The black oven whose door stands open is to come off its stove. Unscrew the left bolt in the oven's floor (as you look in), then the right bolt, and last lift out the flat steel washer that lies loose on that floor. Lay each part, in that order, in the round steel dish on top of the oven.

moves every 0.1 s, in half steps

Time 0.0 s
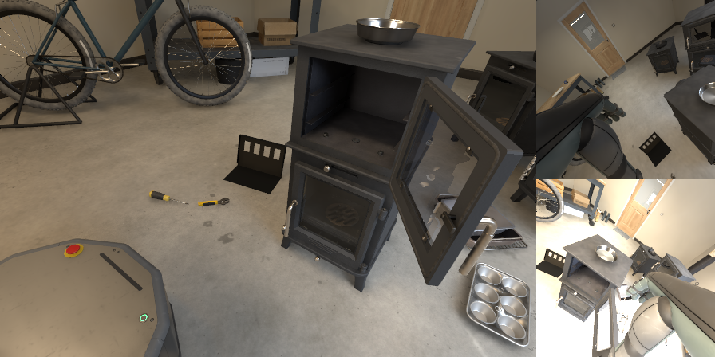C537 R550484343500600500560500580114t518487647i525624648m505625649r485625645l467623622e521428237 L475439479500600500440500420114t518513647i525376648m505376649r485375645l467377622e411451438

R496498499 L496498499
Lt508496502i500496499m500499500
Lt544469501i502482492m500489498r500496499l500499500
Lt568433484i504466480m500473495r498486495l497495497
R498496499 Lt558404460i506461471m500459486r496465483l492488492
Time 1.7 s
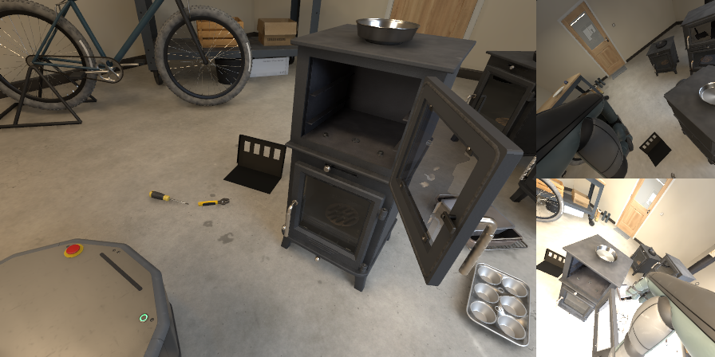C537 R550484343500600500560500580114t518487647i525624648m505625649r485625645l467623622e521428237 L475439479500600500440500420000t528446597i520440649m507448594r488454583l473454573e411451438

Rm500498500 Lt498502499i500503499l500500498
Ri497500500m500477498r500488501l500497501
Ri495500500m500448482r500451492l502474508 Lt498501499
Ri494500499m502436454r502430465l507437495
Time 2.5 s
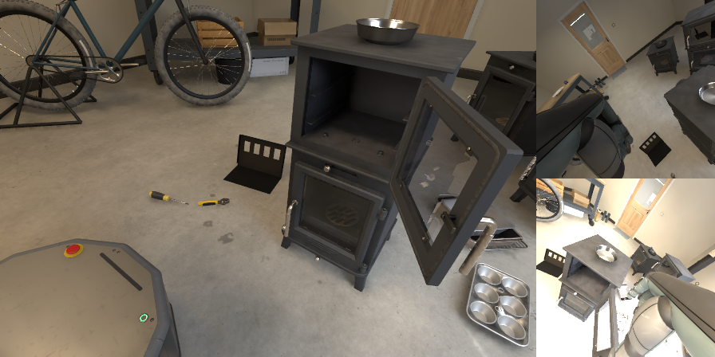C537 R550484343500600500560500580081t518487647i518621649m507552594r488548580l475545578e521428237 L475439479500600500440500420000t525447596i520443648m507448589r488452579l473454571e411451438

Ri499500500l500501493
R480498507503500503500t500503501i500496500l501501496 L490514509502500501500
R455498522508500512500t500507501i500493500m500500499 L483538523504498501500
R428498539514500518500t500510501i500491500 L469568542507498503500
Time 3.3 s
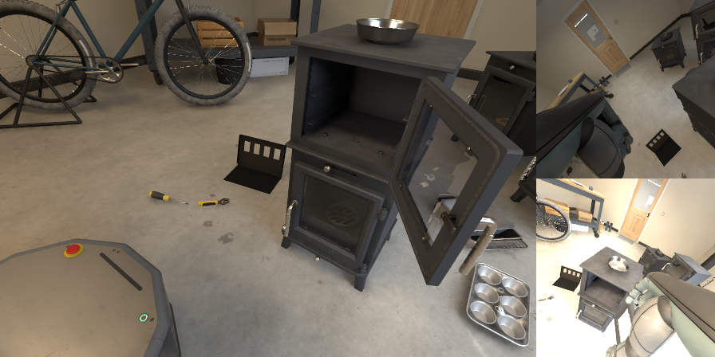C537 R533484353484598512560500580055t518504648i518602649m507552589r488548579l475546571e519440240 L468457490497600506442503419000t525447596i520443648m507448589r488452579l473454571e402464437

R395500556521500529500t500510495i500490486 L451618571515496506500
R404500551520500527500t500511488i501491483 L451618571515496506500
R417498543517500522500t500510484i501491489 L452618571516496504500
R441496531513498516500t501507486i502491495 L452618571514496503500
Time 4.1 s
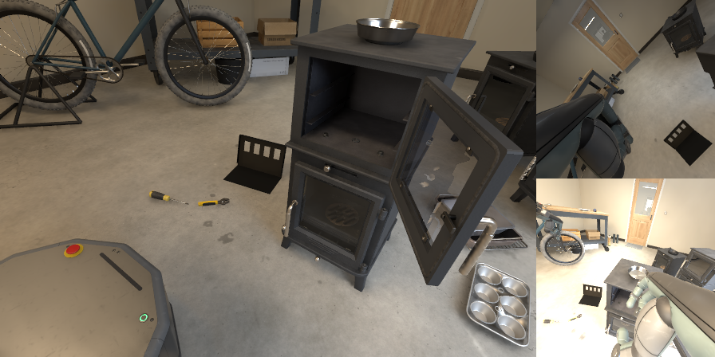C537 R513484365466591525559500580024t519526628i520583630m507552589r488548579l475546571e513459247 L454495514490598519445511417000t525447596i520443648m507448589r488452579l473454571e383481435

Rt501502500 L451618571516496504500
Rt500501500 L452618571516496504500
Rt500504499i500496498m500500498r500500498l500500499 L453618572514496503500
Rt500502500i500500499m500500499r500500499l500501500 L453618572514496503500
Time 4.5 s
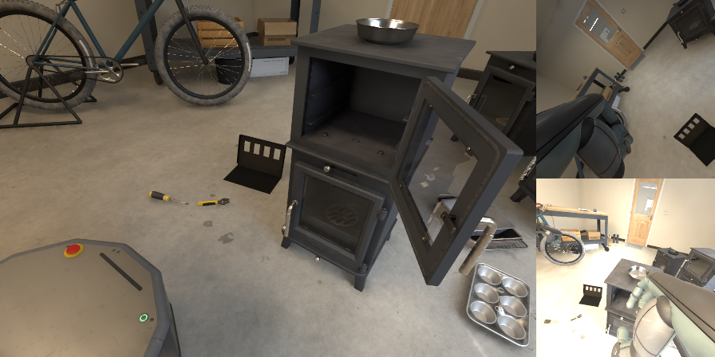C537 R513484365466591525559500580021t520528628i520581629m507552588r488548579l475546571e513459247 L446514526486596526447515417000t525447596i520443648m507448589r488452579l473454571e376485435

Rt500502500i500499500 L453618572514496503500
Ri499502501m500500501r500500501l500500501 L454616570516496504500
Ri500501501 L455612568514496503500
L458598559514496503500
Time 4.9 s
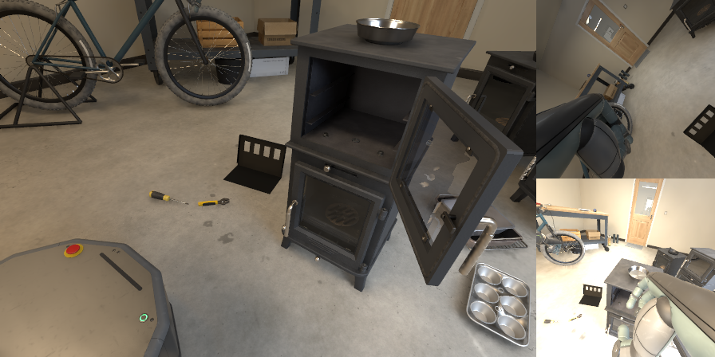C537 R513484365466591525559500580019t520530628i520581630m507552588r488547579l474547571e513459247 L439533537483593532448519417000t525447596i520443648m507448589r488452579l473454571e373485439

L466578549
L477552532508498501500
hold
hold
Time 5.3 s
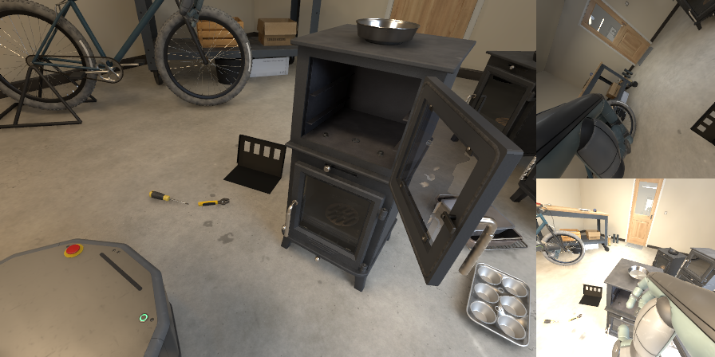C537 R513484365466591525559500580019t520530628i520582630m507552588r488547579l474546571e513459247 L435544544481591536449522417000t525447596i520443648m507448589r488452579l473454571e373482442

L497500501
L498498499
hold
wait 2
R496496500 L496496499
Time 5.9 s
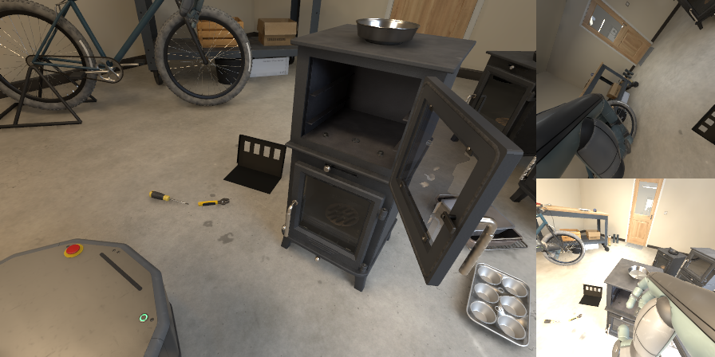C537 R513484365466591525559500580019t520530628i520582630m507552588r488547579l474546571e513459247 L435544544481591537449523417000t525447596i520443648m507448589r488452579l473454571e373482442

R494496500 L496494499
hold
hold
hold
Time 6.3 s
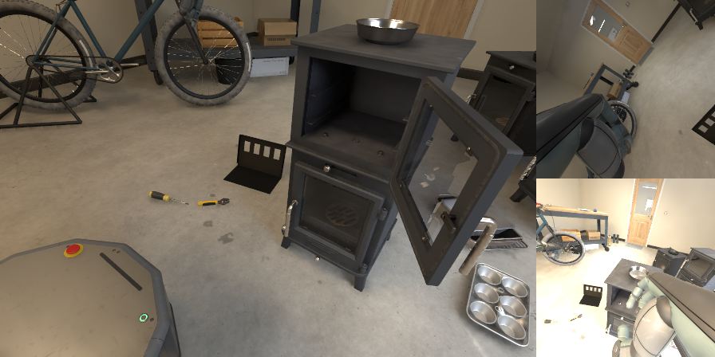C537 R512484365466591525559500580019t520530628i520582630m507552588r488547579l474546571e513459247 L435544544481591537449523417000t525447596i520443648m507448589r488452579l473454571e373482442

hold
L497500501
R498504499e500510504 L497504501e504500506
R498512499e500518504 L498512499e505508504
R498522499e500528504 L496520499e503520503
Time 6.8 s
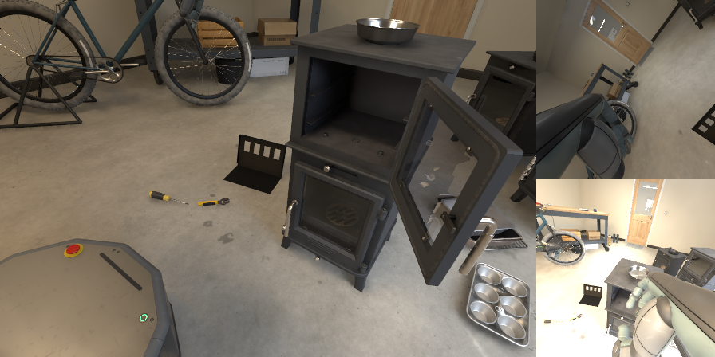C537 R512485365466591525559500581019t520530628i520582630m507552588r488547579l474546571e513460247 L435545544481591537449523417000t525447596i520443648m507448589r488452579l473454571e373482442

R496530499e500536504 L496530499e503528503
R496538499e500544504 L496538499e503536503
R496546499e500554504 L498546499e505542504
R498554499e498562506 L498554499e505548504
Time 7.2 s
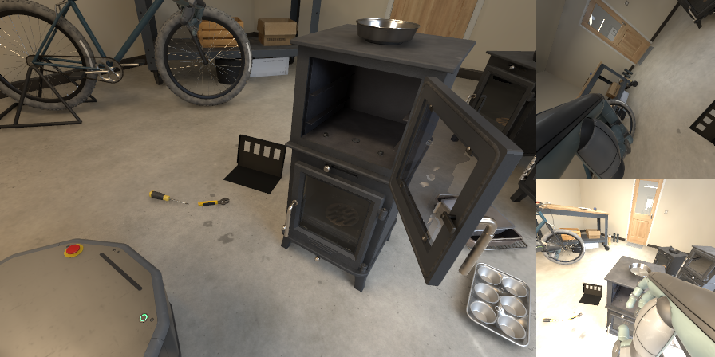C537 R512492365466591525559500581019t520530628i520582630m507552588r488547579l474546571e513466247 L435552544481591537449523417000t525447596i520443648m507448589r488452579l473454571e373488442

R498562499e493570506 L498562499e507550505
R498566499e492574505 L498566499e507550505
R496564499e492572505 L498564499e507550505
R496558499e496566505 L498558499e505552504
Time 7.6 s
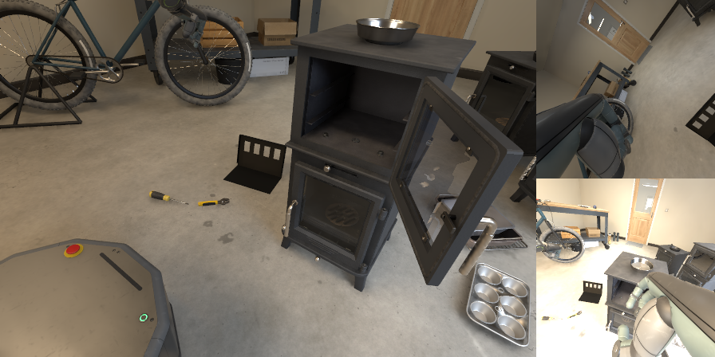C537 R512502365466591525559500580019t520530628i520582630m507552588r488547579l474546571e512477247 L435562544481591537449523417000t525447596i520443648m507448589r488452579l473454571e373497443

R498554499e500562504 L496554499e503552503
R498552499e500560504 L496552499e503552503
R498550499e502558505 L496552499e503552503
R498552499e500560504 L498552499e503552503
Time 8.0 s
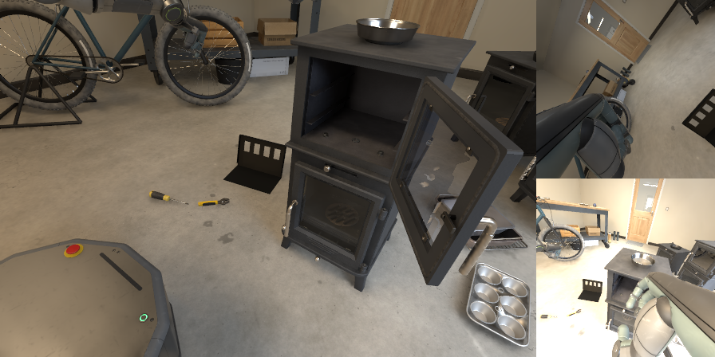C537 R512511365466591525559500580019t520530628i520582630m507552588r488547579l474546571e512486247 L435571544481591537449523417000t525447596i520443648m507448589r488452579l473454571e373506442

R498554499e500562504 L498554499e505552504
R498554499e500562504 L498554499e503552503
R498554499e498564506 L498556499e505552504
R496554499e500562504 L498554499e503552503
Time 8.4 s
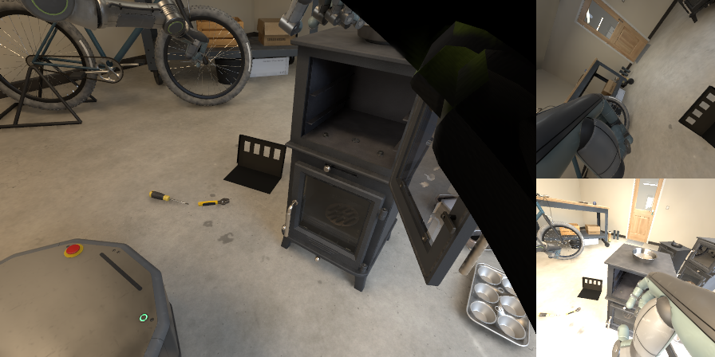C537 R512520365466591525559500580019t520530628i520582630m507552588r488547579l474546571e512495247 L435580544481591537449523417000t525447596i520443648m507448589r488452579l473454571e374515443

R496556499e498564506 L498556499e505552504
R496554499e499564504 L498554499e503552503
R498554499e500562506 L498554499e503552503
R498552499e500560504 L498552499e503552503
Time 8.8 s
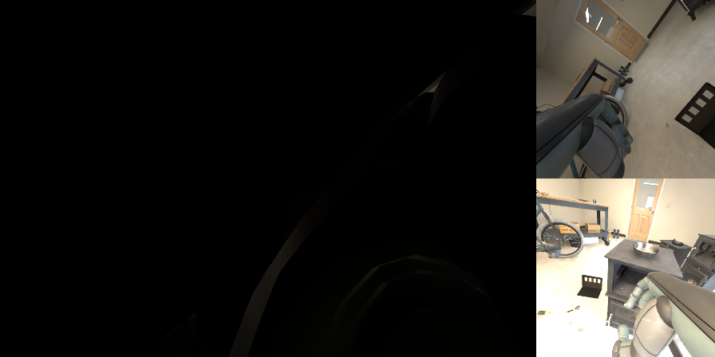C537 R512529365466591525559500580019t520530628i520582630m507552588r488547579l474546571e512504247 L435589544481591537449523417000t525447596i520443648m507448589r488452579l473454571e374524443

R498552499e500560504 L496552499e503552503
R498552499e500560504 L496552499e503552503
R498552499e500560504 L496552499e503552503
R498552499e500560504 L498552499e503552503
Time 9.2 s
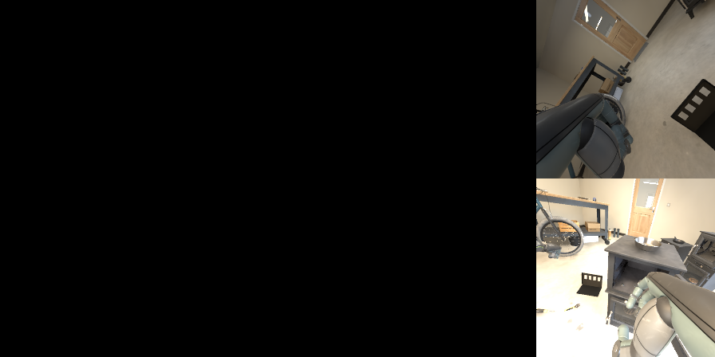C537 R512538365466591525559500580019t520530628i520582630m507552588r488547579l474546571e512512247 L435598544481591537449523417000t525447596i520443648m507448589r488452579l473454571e374532443

R498552499e500558504 L498552499e503552503
R498554499e499562504 L498556499e505550504
R498554499e499562504 L498554499e505550504
R498552499e500560504 L498554499e503550503
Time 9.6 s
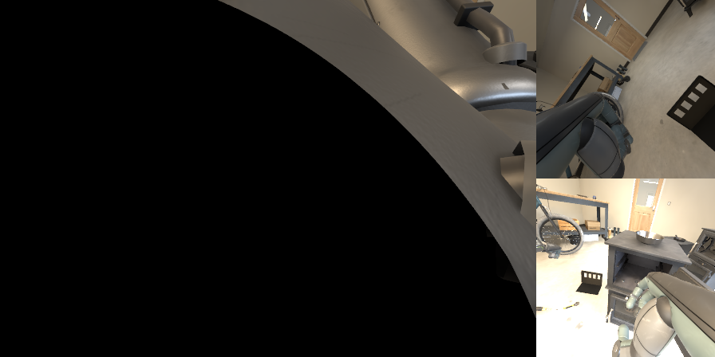C537 R512547365466591525559500580019t520530628i520582630m507552588r488547579l474546571e512521247 L435607544481591537449523417000t525447596i520443648m507448589r488452579l473454571e374541443

R498550499e502558505 L498550499e503552503
R498552499e500560504 L498552499e503552503
R498554499e499562504 L498554499e503552503
R498552499e500560504 L498552499e503552503
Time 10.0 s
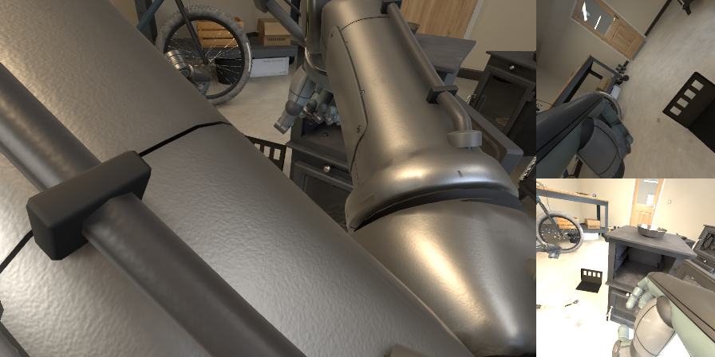C537 R512555365466591525559500580019t520530628i520582630m507552588r488547579l474546571e512530247 L435615544481591537449523417000t525447596i520443648m507448589r488452579l473454571e374550443

R498552499e500560504 L498552499e503552503
R498550499e500558504 L498550499e501552503
R498554499e499562504 L498554499e503552503
R498554499e499562504 L498556499e503552503
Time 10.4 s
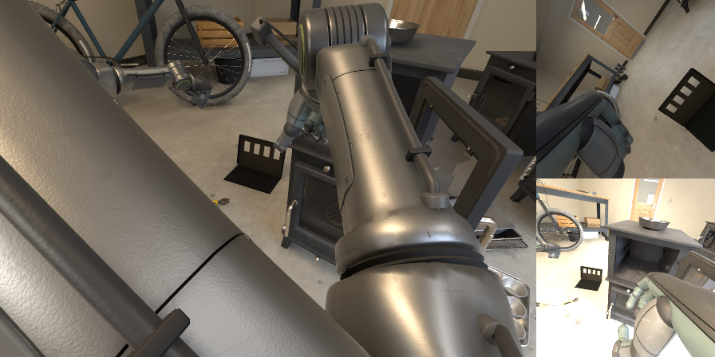C537 R512564365466591525559500580019t520530628i520582630m507552588r488547579l474546571e512539247 L435624544481591537449523417000t525447596i520443648m507448589r488452579l473454571e374559443

R498554499e499562504 L498556499e503552503
R498552499e500560504 L498552499e501552503
R498550499e500558504 L498550499e501552503
R498550499e500558504 L498550499e501552503
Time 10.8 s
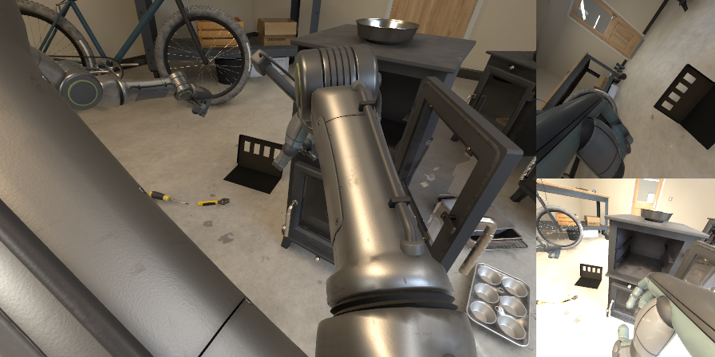C537 R512573365466591525559500580019t520530628i520582630m507552588r488547579l474546571e512547247 L435633544481591537449523417000t525447596i520443648m507448589r488452579l473454571e374567443

R498552499e500558504 L498552499e503552503
R498550499e503556503 L498550499e501554503
R498544499e507550503 L498544499e500556500
R498534499e507540503 L498534499e500548500
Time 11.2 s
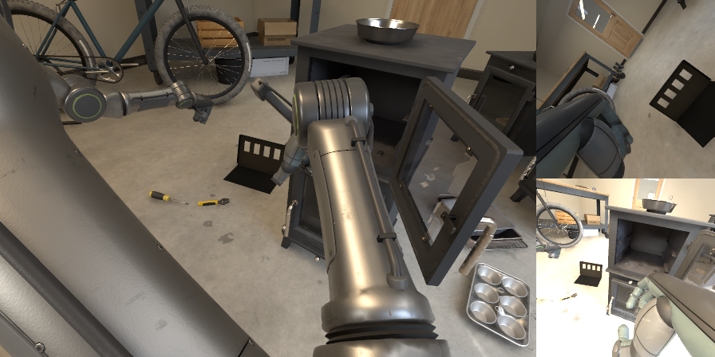C537 R512581365466591525559500580019t520530628i520582630m507552588r488547579l474546571e513556247 L435641544481591537449523417000t525447596i520443648m507448589r488452579l473454571e373576443

R498524499e506532502 L498526499e499536502
R498516499e501524503 L498516499e501520503
Le503508503
hold
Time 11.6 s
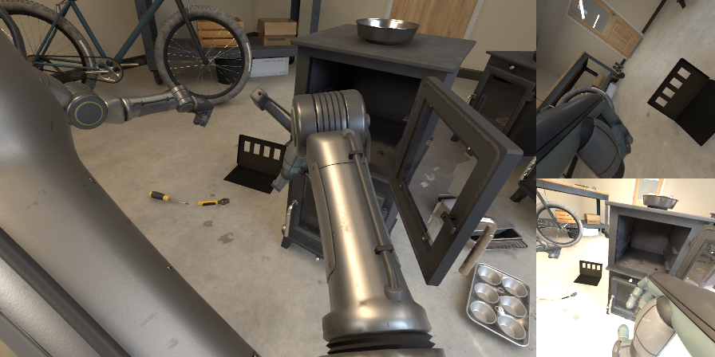C537 R512583365466591525559500580019t520530628i520582630m507552588r488547579l474546571e514559247 L435643544481591537449523417000t525447596i520443648m507448589r488452579l473454571e373581442

hold
hold
R498502499 L501502498
R498508499e499516504 L501508498e504506501
R498518499e499524504 L501518498e504516501
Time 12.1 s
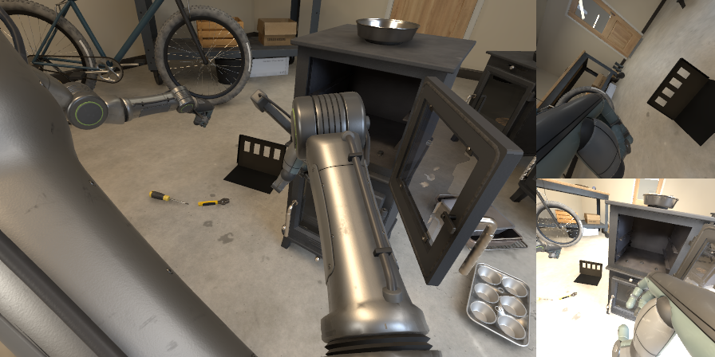C537 R512584365466591525559500581019t520530628i520582630m507552588r488547579l474546571e513560247 L435644544481591537449523417000t525447596i520443648m507448589r488452579l473454571e373582442

R498528499e500536504 L498528499e501530503
R498538499e500546504 L498540499e501540503
R498548499e499556504 L498550499e503546503
R498558499e494566504 L498560499e505548504
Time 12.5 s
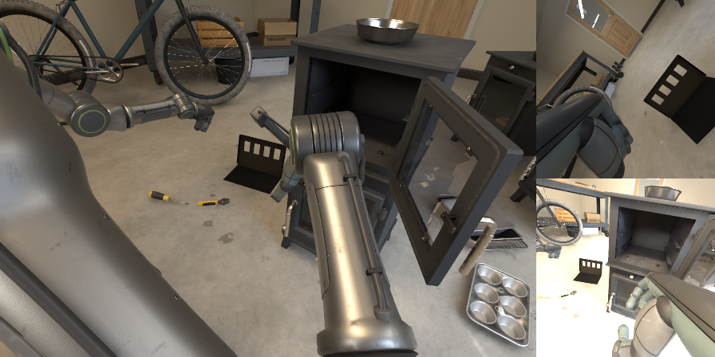C537 R512591365466591525559500580019t520530628i520582630m507552588r488547579l474546571e513565247 L435651544481591537449523417000t525447596i520443648m507448589r488452579l473454571e373587442

R498566499e488574504 L498566499e507548505
R498562499e490570505 L498562499e505548504
R498554499e497562503 L498554499e503550503
R498550499e500558504 L500550500e501552503
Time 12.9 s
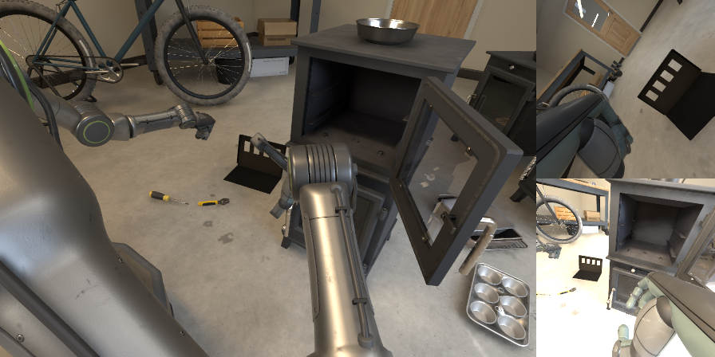C537 R512601365466591525559500580019t520530628i520582630m507552588r488547579l474546571e512576247 L435661544481591537449523417000t525447596i520443648m507448589r488452579l473454571e374595443

R498552499e501558503 L498550499e501554503
R500554500e499562504 L498556499e503554503
R500554500e499560504 L498554499e501554503
R500554500e499562504 L498556499e503552503
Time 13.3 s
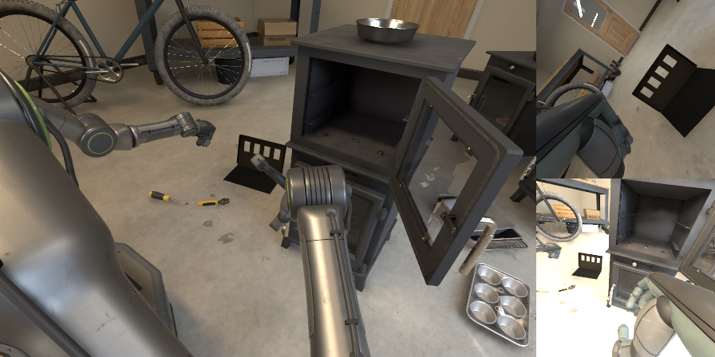C537 R512610365466591525559500580019t520530628i520582630m507552588r488547579l474546571e512585247 L435670544481591537449523417000t525447596i520443648m507448589r488452579l473454571e374604443

R498552499e499560504 L500552500e503552503
R498552499e499558502 L500552500e503552503
R498552499e501558503 L500550500e501554503
R498554499e499560502 L498554499e501554503
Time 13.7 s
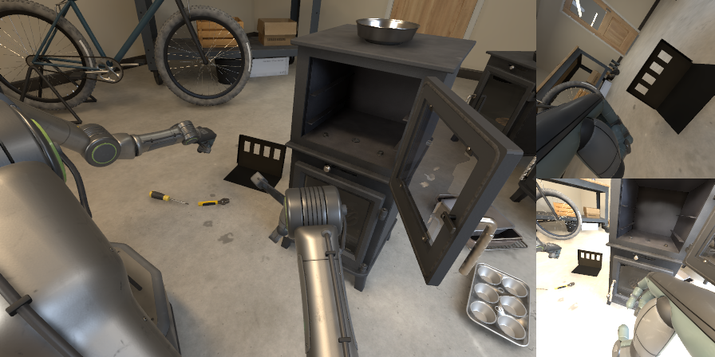C537 R512618365466591525559500580019t520530628i520582630m507552588r488547579l474546571e512593247 L435678544481591537449523417000t525447596i520443648m507448589r488452579l473454571e374613443

R498554499e499560504 L498554499e501554503
R498552499e499558502 L498554499e501554503
R498554499e499560504 L498554499e501554503
R500552500e501558503 L498552499e501554503
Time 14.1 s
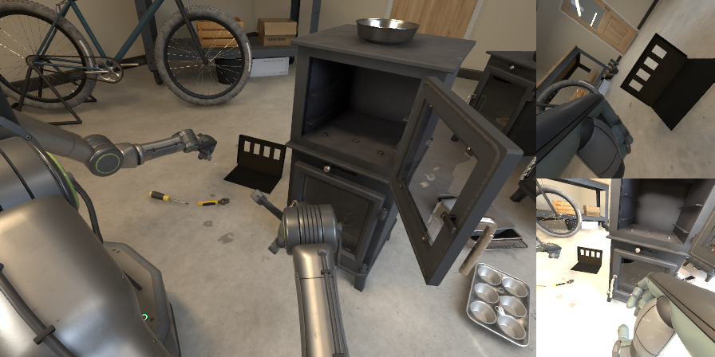C537 R512627365466591525559500580019t520530628i520582630m507552588r488547579l474546571e512602247 L435687544481591537449523417000t525447596i520443648m507448589r488452579l473454571e374622443

R500554500e499560504 L498554499e501552503
R500552500e499558502 L500552500e501552503
R498552499e499558502 L500552500e501552503
R498552499e501558503 L500552500e501554503
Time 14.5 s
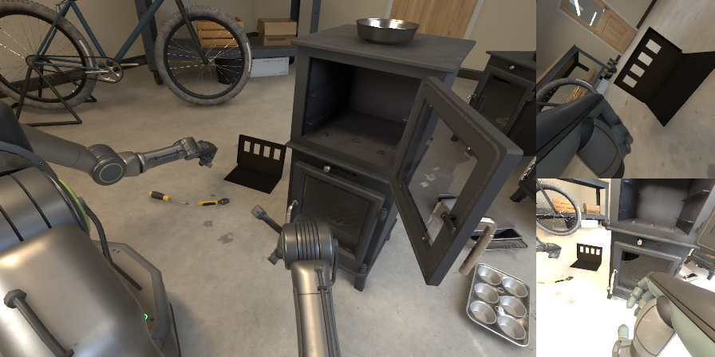C537 R512636365466591525559500580019t520530628i520582630m507552588r488547579l474546571e512611247 L435696544481591537449523417000t525447596i520443648m507448589r488452579l473454571e374631443

R498552499e499560502 L500554500e502554501
R498554499e499560502 L498556499e502554501
R500552500e499560502 L498554499e502554501
R500552500e499558502 L500552500e502554501
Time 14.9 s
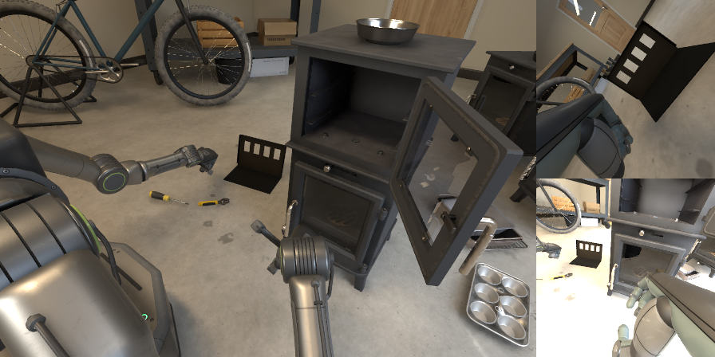C537 R512645365466591525559500580019t520530628i520582630m507552588r488547579l474546571e512620247 L434705544481591537449523417000t525447596i520443648m507448589r488452579l473454571e374639443

R500554500e499560502 L500554500e502554501
R498552499e501558503 L500552500e502556501
R498546499e506552502 L500546500e498558499
R498536499e508540501 L498536499e498554499
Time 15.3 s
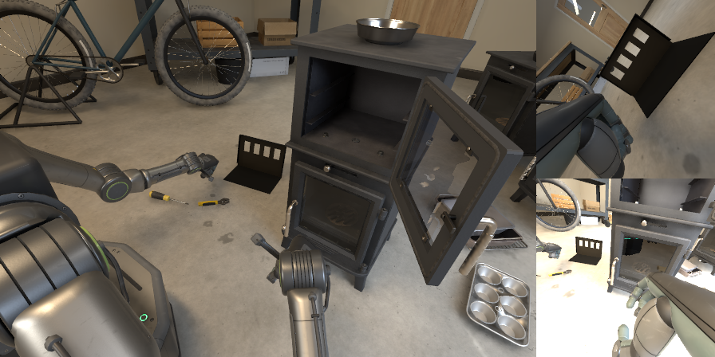C537 R512653365466591525559500580019t520530628i520582630m507552588r488547579l474546571e512628247 L435713544481591537449523417000t525447596i520443648m507448589r488452579l473454571e374648443

R500524500e507530503 L498524499e498538499
L498514499e500520500
hold
hold
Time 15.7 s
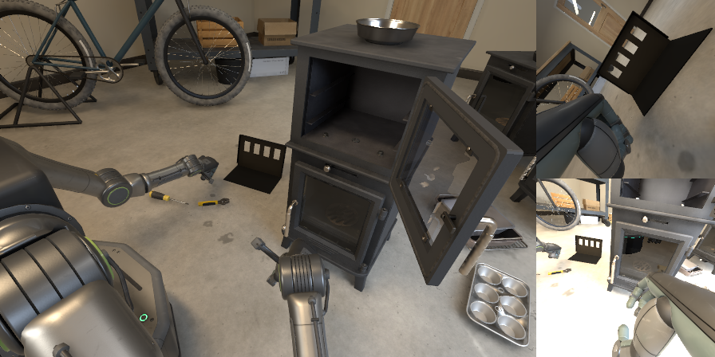C537 R512655365466591525559500580019t520530628i520582630m507552588r488547579l474546571e514631247 L434716544481591537449523417000t525447596i520443648m507448589r488452579l473454571e373653443

hold
R498500499 L510498480498508495500
L519498460496516488500
L527496440494524481500
L533496431491528477500
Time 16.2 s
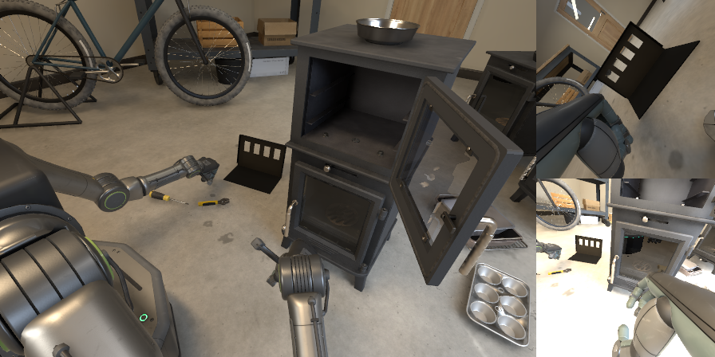C537 R512656365466591525559500580019t520530628i520582630m507552588r488547579l474546571e513631247 L437715540488592536445524420000t525447596i520443648m507448589r488452579l473454571e370658439

L534494427492530476500
L537494424492532476500
L535496424493532474500
L537496424491532473500
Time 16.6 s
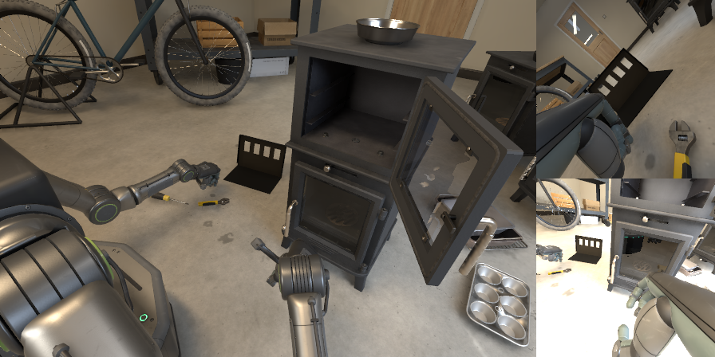C537 R512656365466591525559500580019t520530628i520582630m507552588r488547579l474546571e513631247 L444715528506594533436529429000t525447596i520443648m507448589r488452579l473454571e364665432

L537496424491530473500
L536496428490530475500
L530496437491526477500
L524498449494522483500
